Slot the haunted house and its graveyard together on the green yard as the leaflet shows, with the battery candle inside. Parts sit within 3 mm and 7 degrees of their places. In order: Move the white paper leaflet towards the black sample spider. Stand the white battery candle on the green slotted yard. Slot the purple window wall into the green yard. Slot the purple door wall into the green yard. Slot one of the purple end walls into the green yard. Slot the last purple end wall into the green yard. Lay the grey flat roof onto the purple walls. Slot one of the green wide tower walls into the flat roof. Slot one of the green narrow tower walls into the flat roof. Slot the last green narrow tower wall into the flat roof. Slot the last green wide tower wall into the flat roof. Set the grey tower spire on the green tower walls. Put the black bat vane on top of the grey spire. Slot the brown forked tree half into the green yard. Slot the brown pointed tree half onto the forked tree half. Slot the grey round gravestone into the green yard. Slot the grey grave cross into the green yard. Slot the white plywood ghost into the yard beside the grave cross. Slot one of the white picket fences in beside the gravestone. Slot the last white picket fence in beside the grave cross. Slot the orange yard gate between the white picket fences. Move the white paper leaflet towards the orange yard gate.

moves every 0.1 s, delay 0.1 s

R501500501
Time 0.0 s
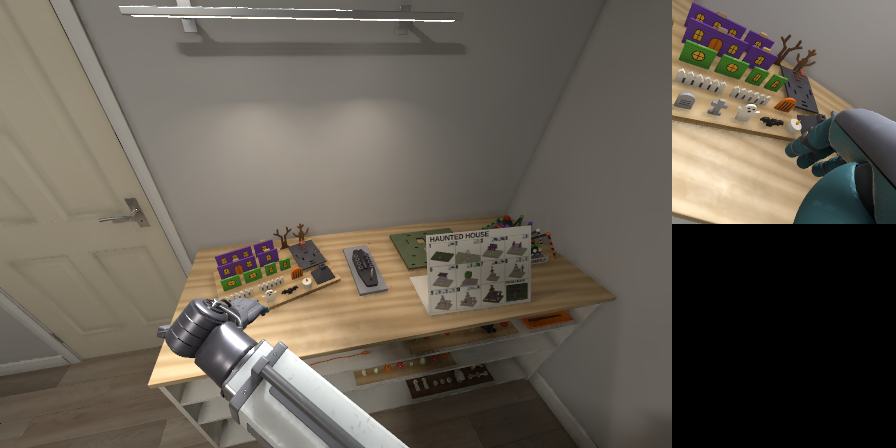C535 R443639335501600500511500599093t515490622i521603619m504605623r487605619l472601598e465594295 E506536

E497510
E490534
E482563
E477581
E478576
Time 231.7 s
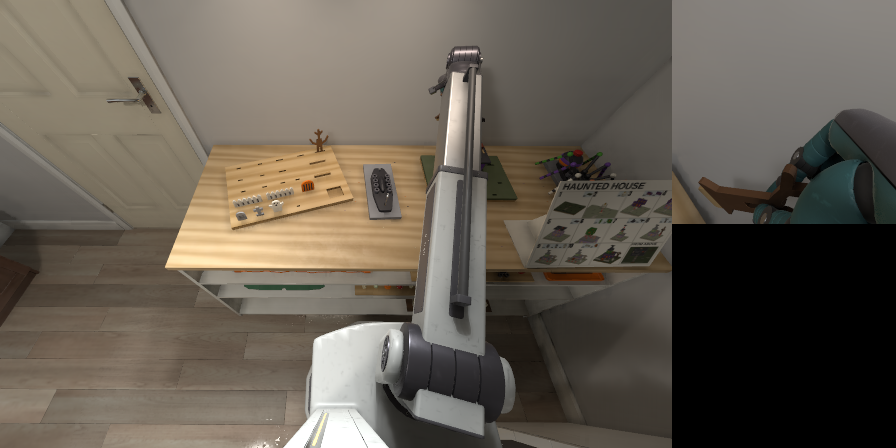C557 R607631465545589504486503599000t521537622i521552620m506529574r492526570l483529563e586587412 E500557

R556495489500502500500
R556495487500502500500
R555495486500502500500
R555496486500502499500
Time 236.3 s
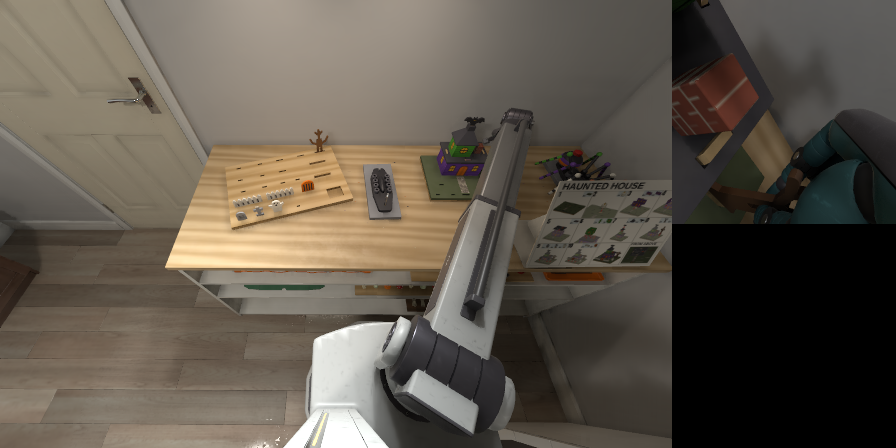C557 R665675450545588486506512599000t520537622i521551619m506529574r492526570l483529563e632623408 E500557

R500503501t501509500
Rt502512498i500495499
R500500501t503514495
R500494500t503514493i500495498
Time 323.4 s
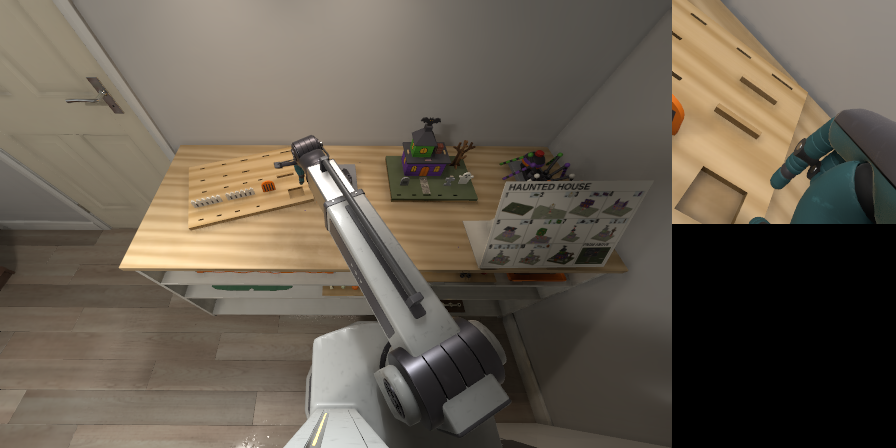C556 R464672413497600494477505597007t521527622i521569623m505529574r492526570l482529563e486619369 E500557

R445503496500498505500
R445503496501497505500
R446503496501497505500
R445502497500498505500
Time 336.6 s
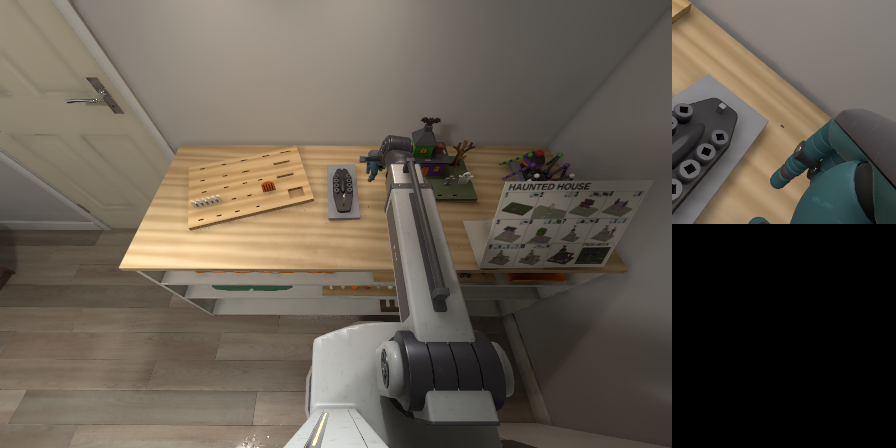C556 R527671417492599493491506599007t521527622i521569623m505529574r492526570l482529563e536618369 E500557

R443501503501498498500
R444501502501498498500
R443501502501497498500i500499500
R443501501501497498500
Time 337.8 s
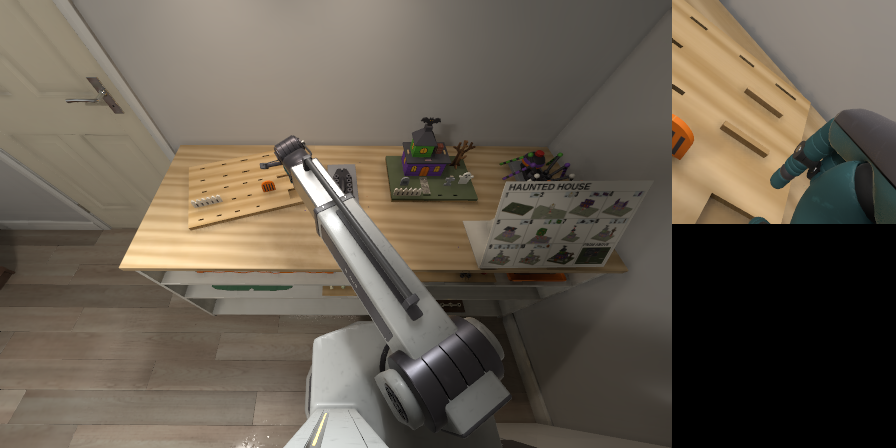C556 R456673416505600497481504598007t521527622i521569623m505529574r492526570l482529563e474620370 E500557

R444501493502497498500
R444501492501497498500
R444501491501498498500i500499500
R444501489501498499500
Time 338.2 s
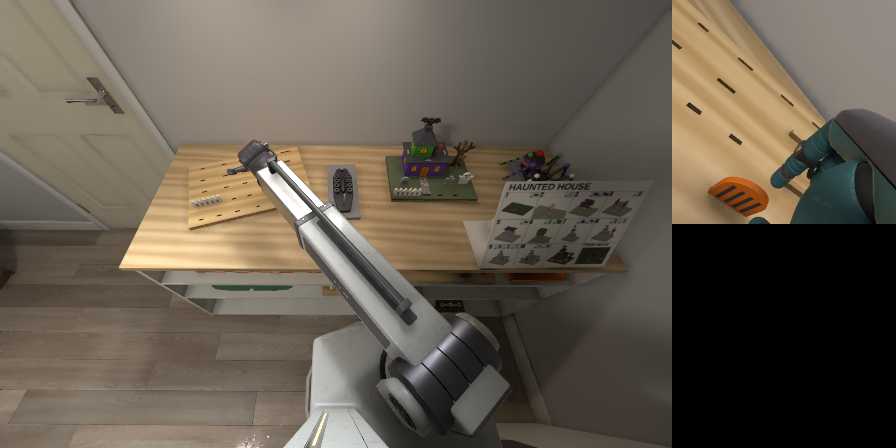C557 R430680409509600500477502597008t521527622i521570623m505529574r492526570l482529563e449627365 E500557

R445501488501497498500
R445501488501497498500i500501500
R446501487502497498500
R446501486
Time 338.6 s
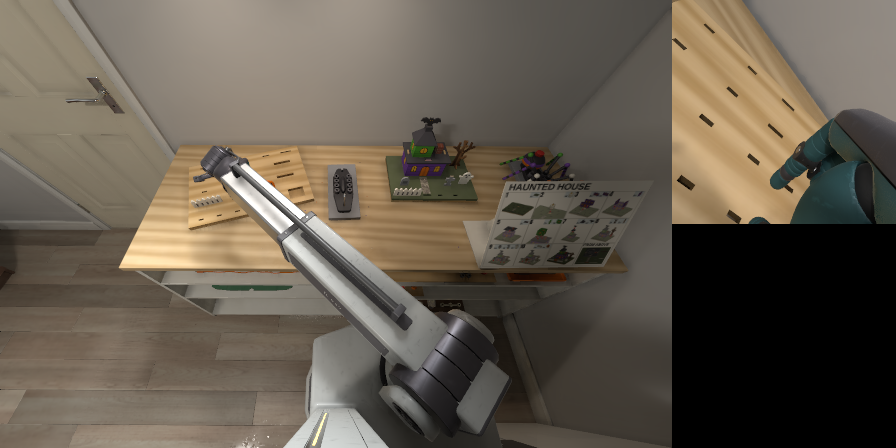C557 R406681404512599502474502597008t521527622i521569623m505529574r492526570l482529563e427628361 E500557

R446501485501498498500
R449500486501497498500i500499500
R455501487501497498500
R469506491
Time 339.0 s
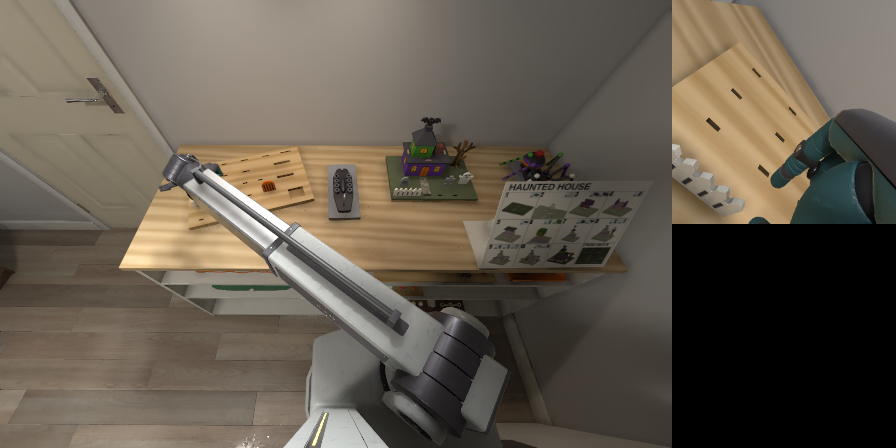C557 R385681398516599504471501596008t521527622i521569623m505529574r492526570l482529563e407629356 E500557

R483510495i500501500
R493511498
R499508500
R501505501i500499500
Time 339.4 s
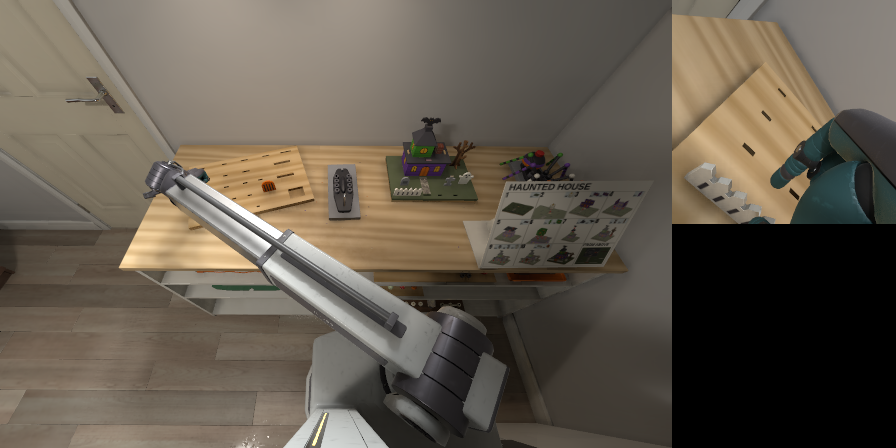C557 R378685396516599505470500595008t521527622i521570623m505529574r492526570l482529563e403632355 E500557

hold
hold
Ri500501500
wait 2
R501499501i500499500
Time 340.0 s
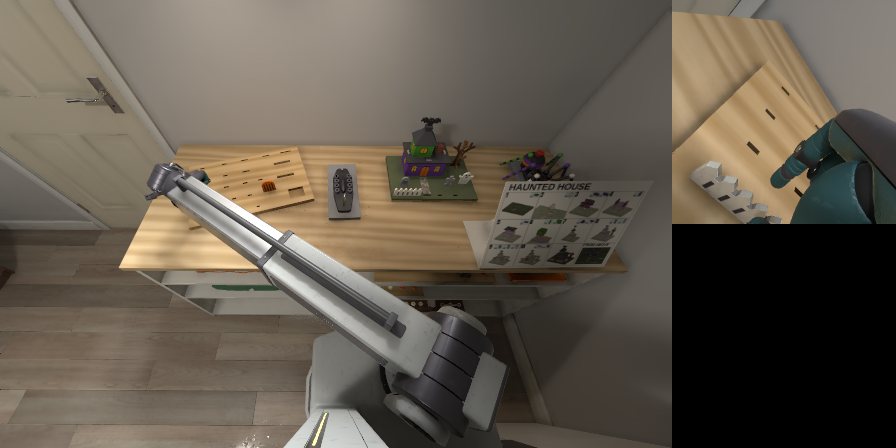C557 R378686396516599505470500595008t521527622i521570623m505529574r492526570l482529563e403633355 E500557

R502499501
hold
Ri500501500
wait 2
R500509502501500500500
R499519503i500499500
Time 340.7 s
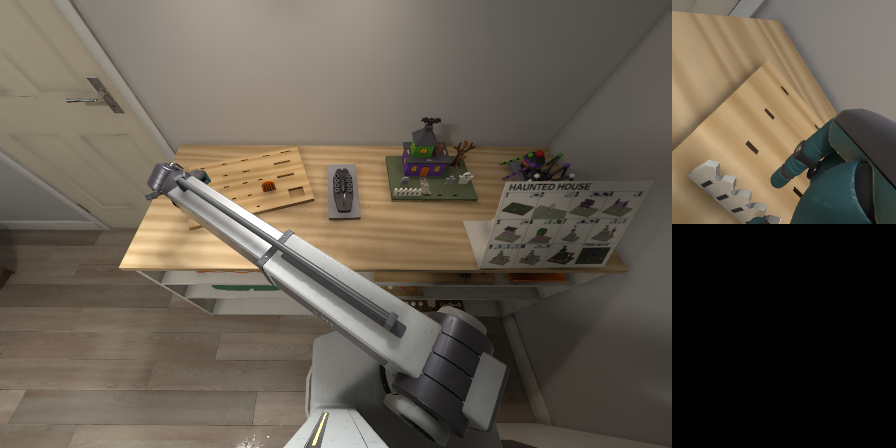C557 R378686396516599505470500595008t521527622i521570623m505529574r492526570l482529563e403634355 E500557

R499523502
R500519501500499500500
R501511501i500501500
R501504501500500500500
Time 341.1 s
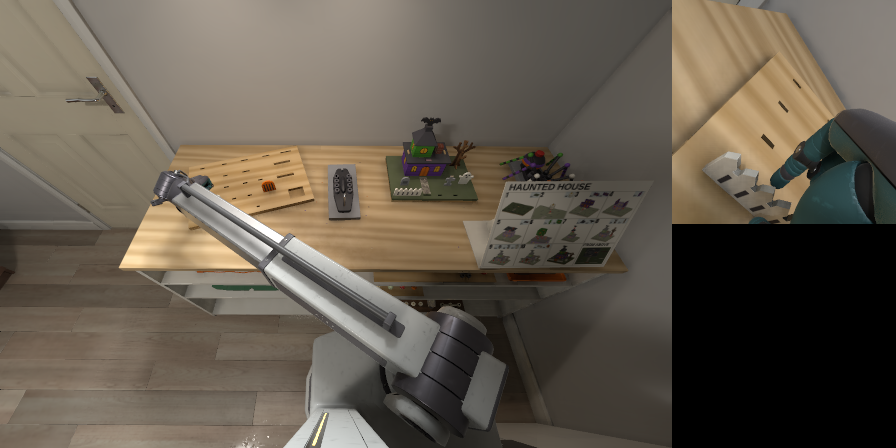C557 R377695396516598506469500595008t521527622i521569623m505529574r492526570l482529563e402641355 E500557

hold
Ri500499500
Rt500508500i500495500
Rt499513500i501493499
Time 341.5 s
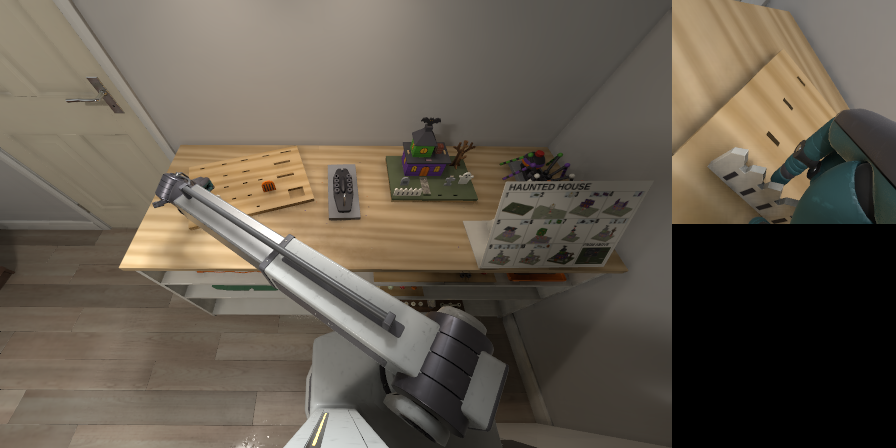C557 R377695396517598506469500595008t521527623i521570623m505529574r492526570l482529563e402641355 E500557

Ri500491499
Rt500506500i500491498
Ri500492498
Ri500492498
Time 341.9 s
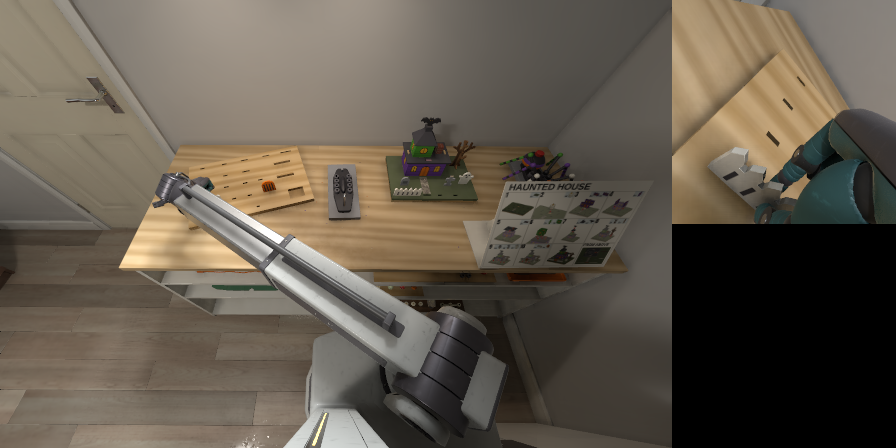C557 R377695396517598506470500595000t521539623i521559622m505529574r492526570l482529563e402641355 E500557

Rt500501499
Rt500502498i499495499
Rt500504497i499494498
Rt500506497i499491497
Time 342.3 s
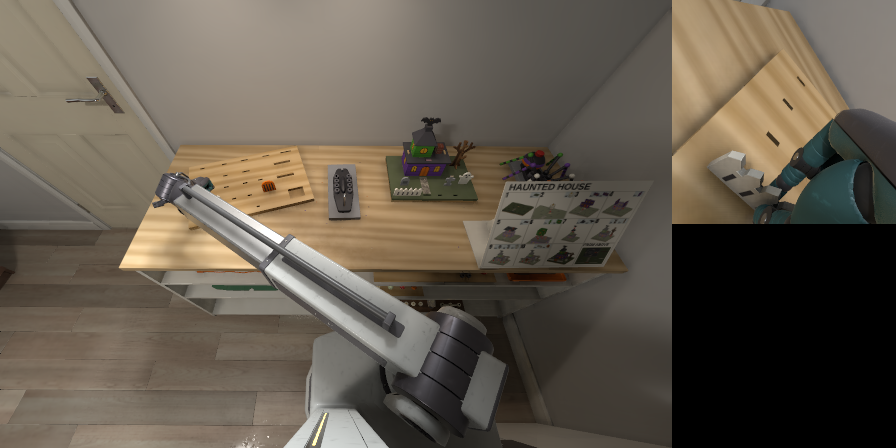C557 R377695396517598506470500595000t521537622i521555621m505529574r492526570l482529563e402641355 E500557

Rt500509497i499490496
Rt501511497
hold
R501498500
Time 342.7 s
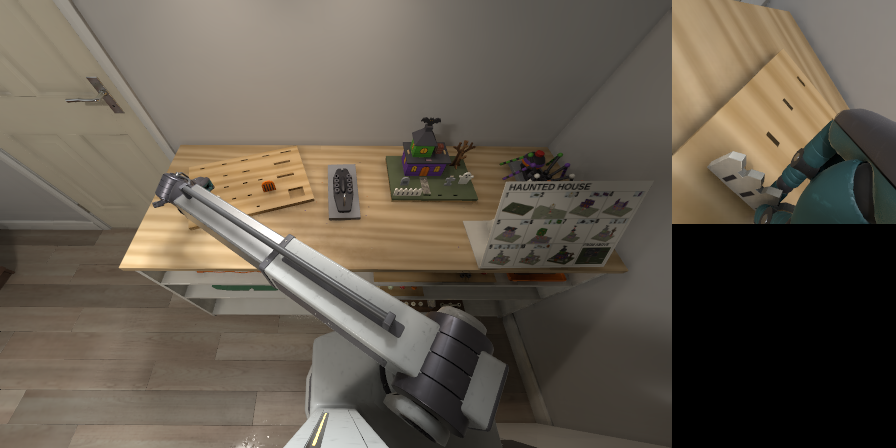C557 R377695396517598506470500595000t521538622i520554621m505529574r492526570l482529563e402641355 E500557

R501495501
R501490501
R501481501
R503472501t500502500i501496499
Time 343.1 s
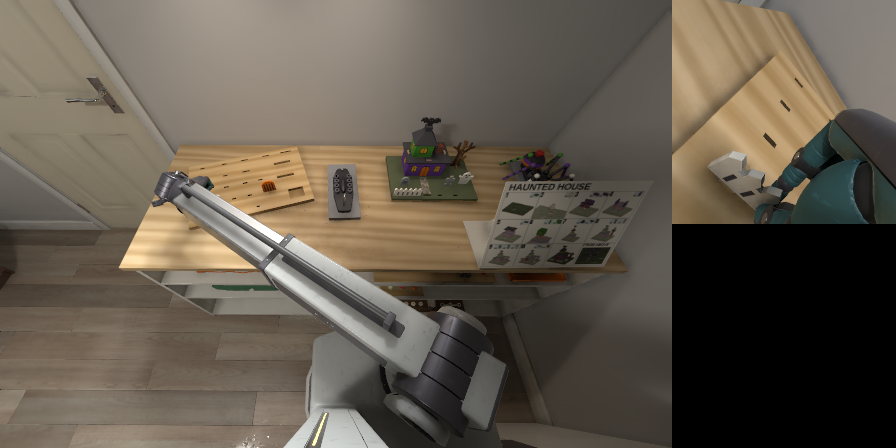C557 R377693397517598506470500595000t521538622i520554621m505529574r492526570l482529563e402637355 E500557

R511464503t501504500i501495499
R522461505t501505499
R537471509500501500500t501508498i499492497
R548484512500502500500t501510496i499494498
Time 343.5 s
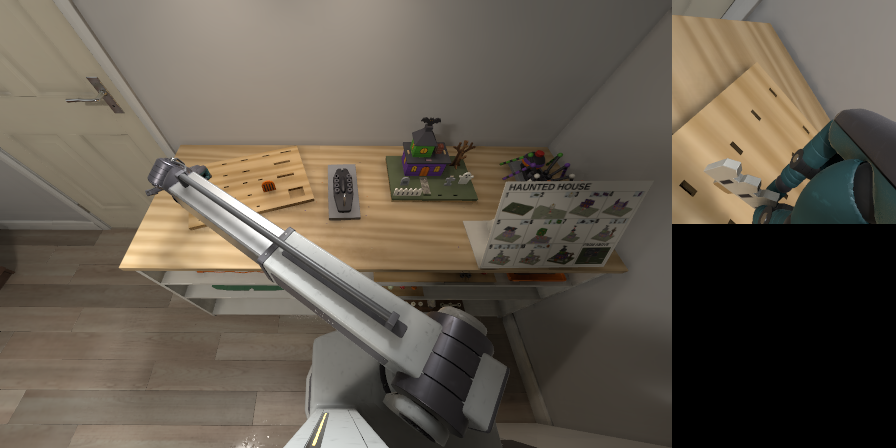C557 R383678398516598506470499595000t521537624i522554621m505529574r492526570l482529563e410625356 E500557

R555494514t503512495i499495498
R557498514499502500500
R558500514500502499500
R558501513500502499500
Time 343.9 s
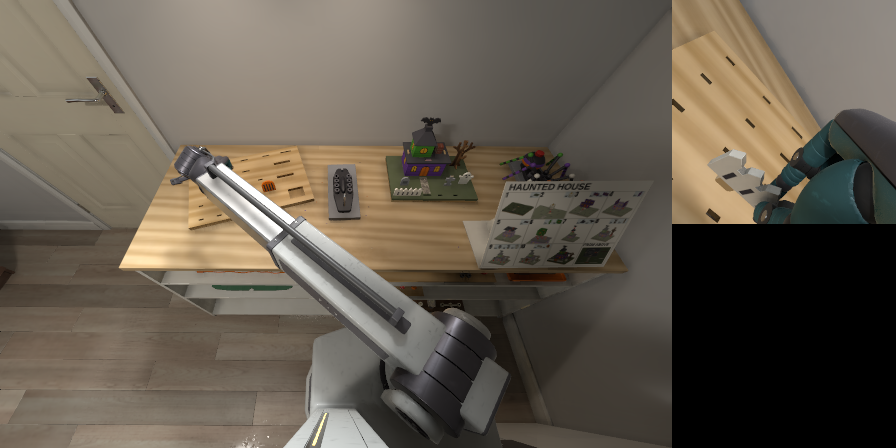C557 R406676403516599505472500596000t522539622i522556621m505529574r492526570l482529563e431624360 E500557

R558501512500502500500
R558500512500502500500
R559500511500502499500
R558501510499502499500
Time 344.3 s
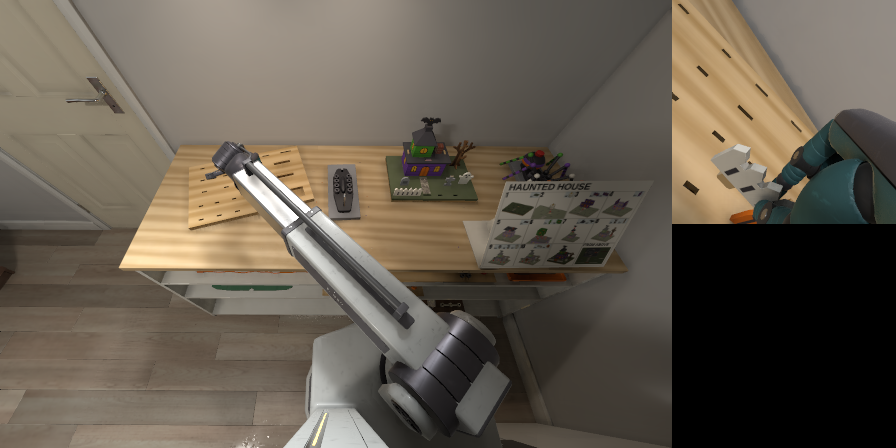C557 R430676408516599505475499597000t523540622i522556621m505529574r492526570l482529563e452624362 E500557

R559501510500502500500
R559500509500503500500
R559500508
R559501507500502499500
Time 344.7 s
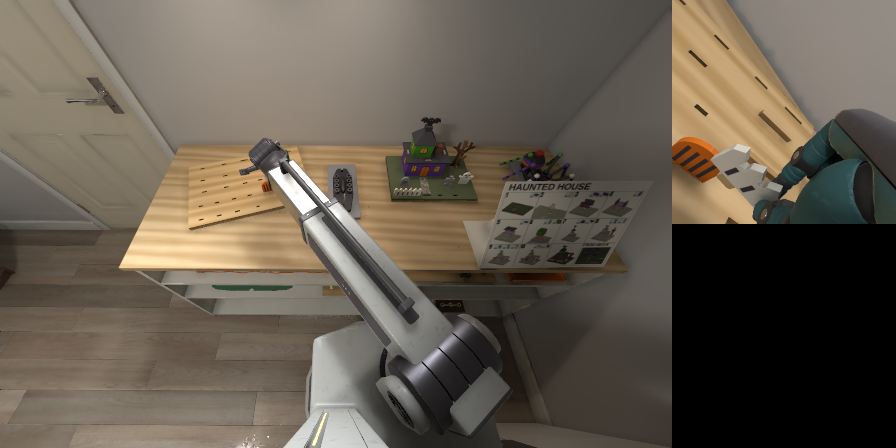C557 R454676412516599504478500598000t523540622i522556621m505529574r492526570l482529563e473625364 E500557

R559501506500502499500
R558500506500502499500
R559500506500502500500
R560501505500502500500
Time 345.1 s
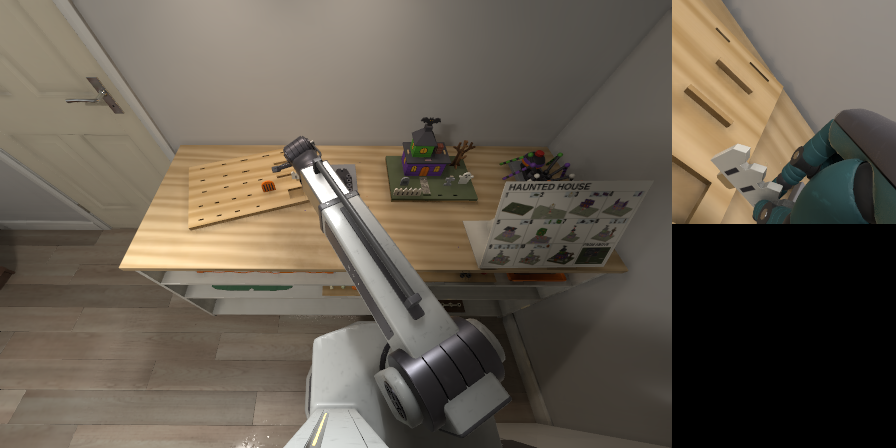C556 R480669418517599504480500598000t523540622i522556621m505529574r492526570l482529563e496618368 E500557

R560501504500502499500
R559501503499502499500
R559501502499502499500
R560500501500502500500
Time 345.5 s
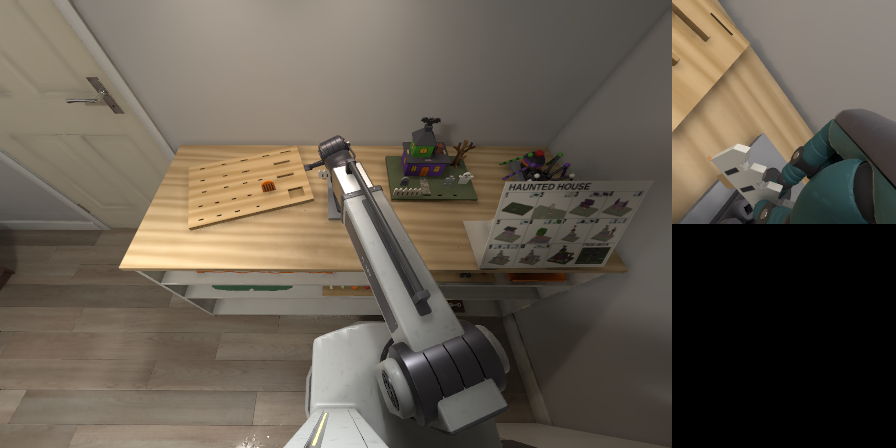C556 R505670419517599502482501598000t523540622i522556621m505529574r492526570l482529563e515618368 E500557

R560500501500503500500
R560501500
R559501500500502499500
R558501499500502499500
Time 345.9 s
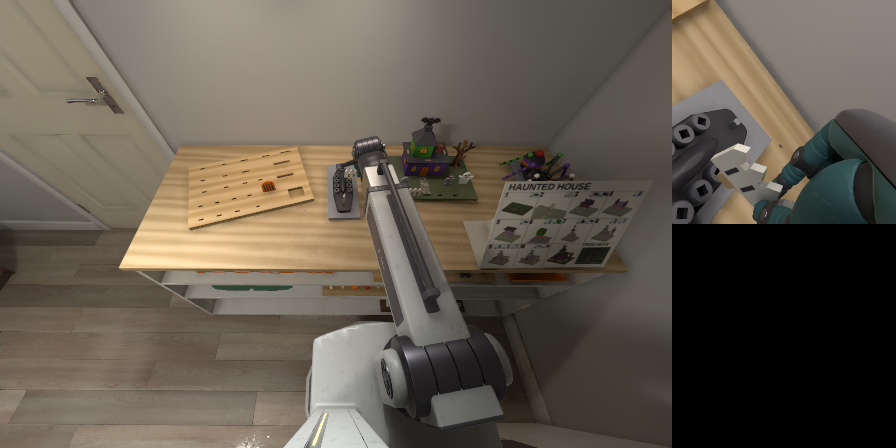C556 R529670419516599502485501599000t523540622i522556621m505529574r492526570l482529563e535618367 E500557

R559501498500502499500
R559501497500502499500
R559500497500502499500
R559500496500502500500
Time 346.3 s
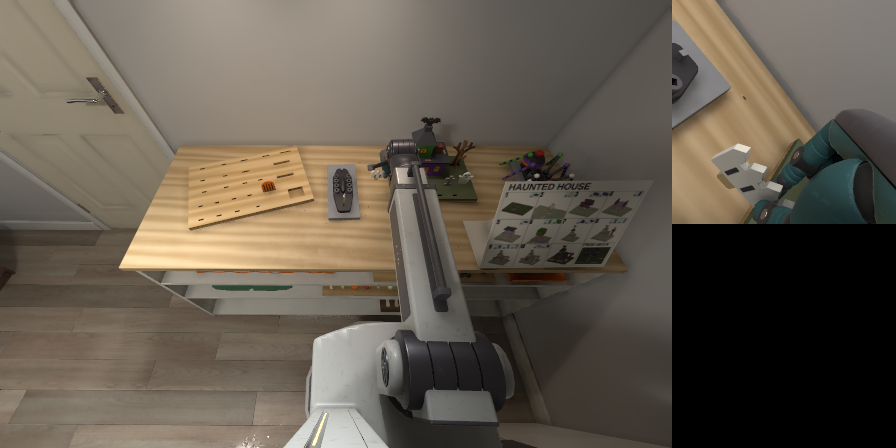C556 R553670418517599502488500599000t523540622i522556621m505529574r492526570l482529563e554619365 E500557

R559500496500502500500
R559501495499502499500
R559501494499503499500
R558501493
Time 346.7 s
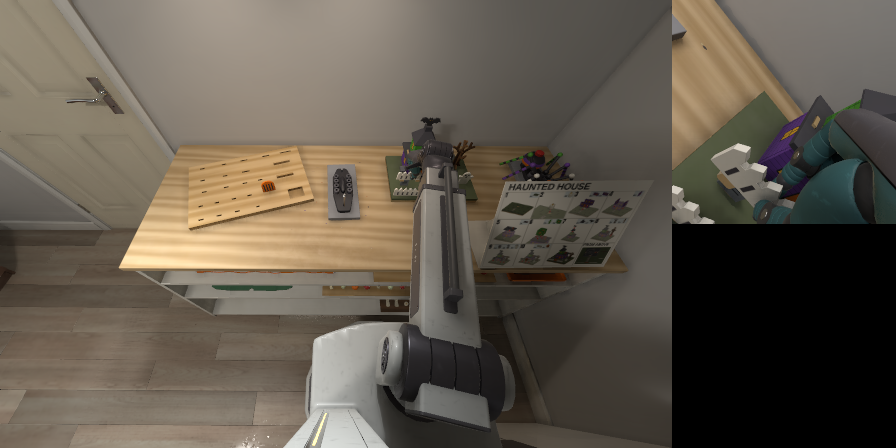C556 R578671416517599501491501600000t523540622i522556621m505529574r492526570l482529563e573619364 E500557

R558500493500502499500
R558502493500502499500
R552508493500502499500
R543515494
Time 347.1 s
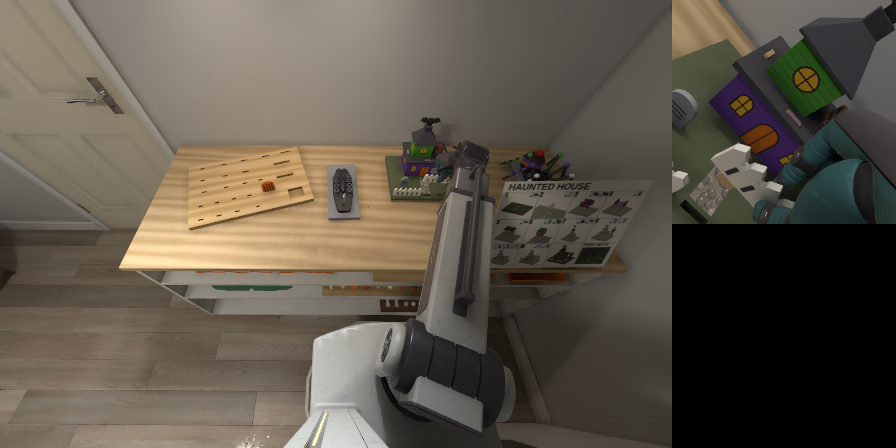C556 R602671413517599500493501600000t523540622i522556621m505529574r492526570l482529563e592620362 E500557

R527519497500501499500
R513520499
R503516500
R500511500
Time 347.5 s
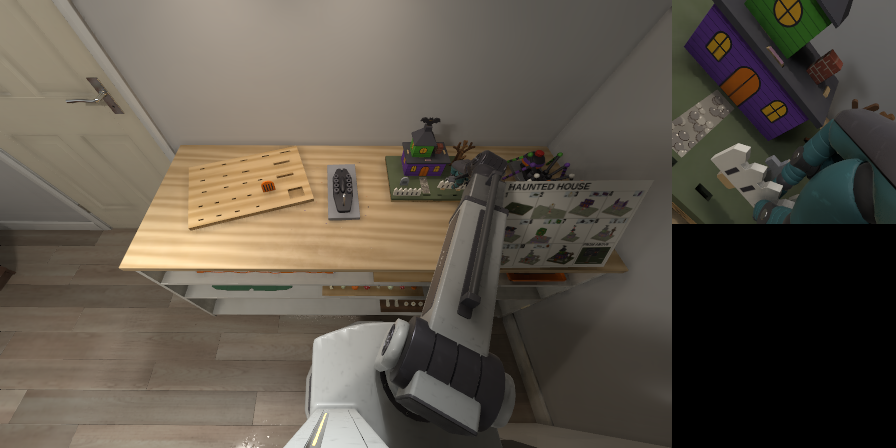C556 R611679411517599500494501600000t523540622i522556621m505529574r492526570l482529563e597626362 E500557

hold
hold
R500500501
hold
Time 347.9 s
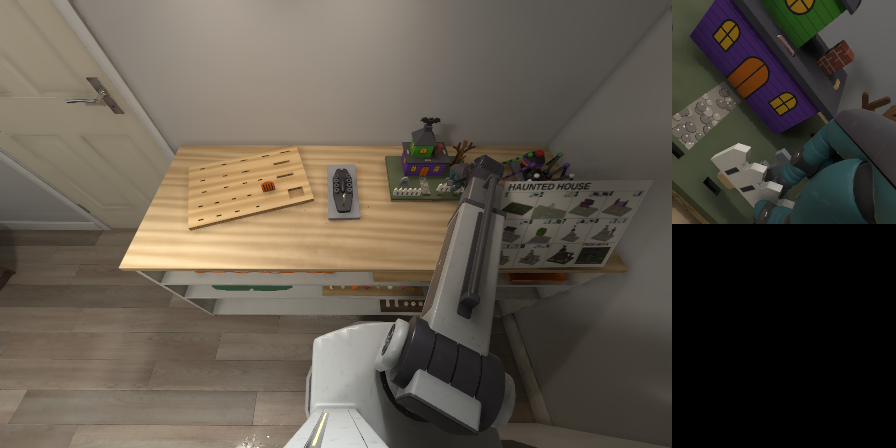C556 R611681411517598500495501600000t523540622i522556621m505529574r492526570l482529563e597627362 E500557

hold
hold
hold
R499500500
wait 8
R500502501499500500500
R499503501497499499500
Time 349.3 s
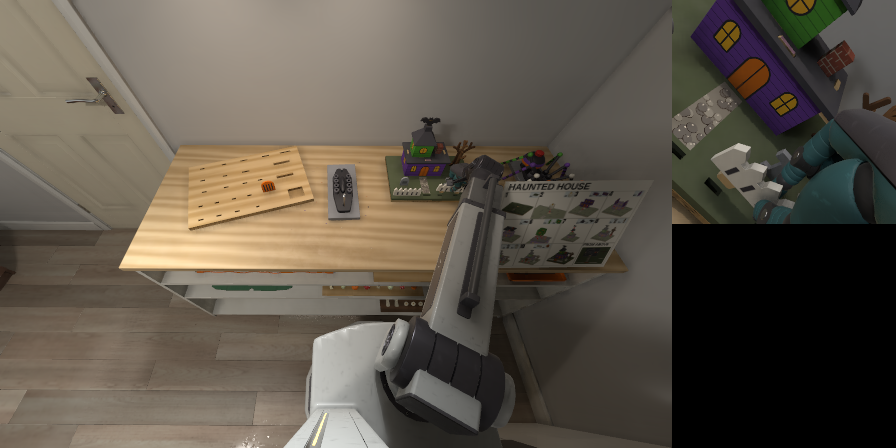C556 R611681411517598500495501600000t523540622i522556621m505529574r492526570l482529563e597627362 E500557

R499503501497498499500
R499503501497498499500
R500503501497498499500
R499503501497498499500
